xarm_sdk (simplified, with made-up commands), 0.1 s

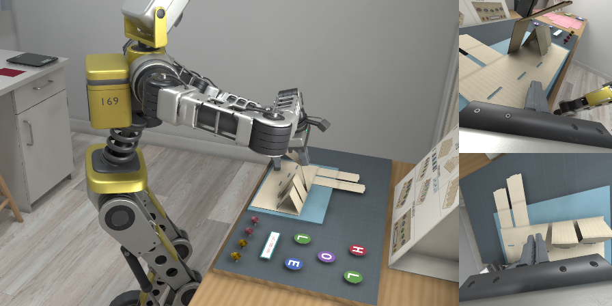R 467 -168 125, 34 9 -94, -48 -84 -26, 4. L 434 -34 40, -13 -89 -44, -99 15 -1, 0. Base. Camera -120 -1441 817, 24 86 -44, 97 -26 3
right.set_servo_cartesian([466.8, -167.7, 124.7, -164.5, -14.0, -33.4])
right.set_gripper_position(31)
left.set_servo_cartesian([434.5, -34.5, 39.6, -178.5, -64.0, -100.1])
left.set_gripper_position(0)
base.move(0.0, 0.0, 0.0)

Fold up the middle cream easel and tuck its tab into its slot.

right.set_servo_cartesian([429.2, -136.3, 111.3, -171.6, -20.0, -33.5])
right.set_gripper_position(54)
left.set_servo_cartesian([432.3, -32.1, 24.0, -180.1, -61.8, -98.7])
base.move(-0.1, 0.1, 0.0)
